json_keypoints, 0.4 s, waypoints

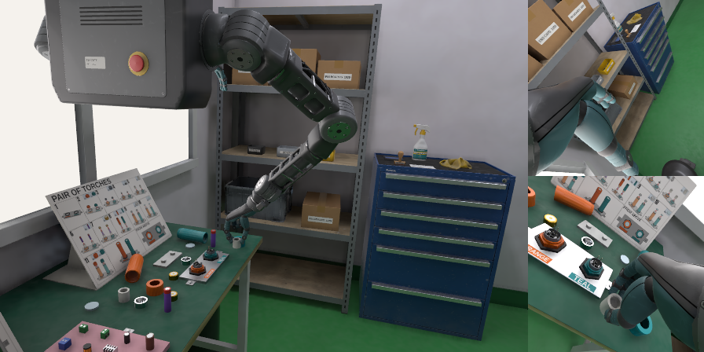R 348 -138 64, 1 0 -100, 0 100 0, 21, tips 15 28 124, 23 64 125, 6 64 125, -11 43 56. L 681 98 589, 0 1 -100, -82 58 0, 96, tips 15 12 123, 21 -106 124, 4 -106 125, -13 -107 122. Base. Camera -742 -505 563, 94 24 -22, 26 -97 4
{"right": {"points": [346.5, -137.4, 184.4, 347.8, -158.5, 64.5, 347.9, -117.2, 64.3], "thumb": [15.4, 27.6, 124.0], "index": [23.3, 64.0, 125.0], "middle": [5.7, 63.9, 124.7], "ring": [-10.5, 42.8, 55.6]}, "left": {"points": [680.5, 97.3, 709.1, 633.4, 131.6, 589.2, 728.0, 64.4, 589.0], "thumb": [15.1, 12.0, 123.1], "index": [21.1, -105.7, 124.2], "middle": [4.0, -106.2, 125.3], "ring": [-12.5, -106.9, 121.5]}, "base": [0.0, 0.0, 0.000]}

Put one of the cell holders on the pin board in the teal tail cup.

{"right": {"points": [296.7, -72.2, 209.5, 297.5, -85.6, 89.6, 297.5, -59.2, 89.5], "thumb": [15.4, 41.6, 120.0], "index": [22.5, 58.5, 123.4], "middle": [5.7, 58.4, 122.4], "ring": [-10.8, 43.0, 55.6]}, "left": {"points": [680.1, 97.9, 708.3, 633.0, 132.4, 588.5, 727.6, 65.2, 588.1]}}
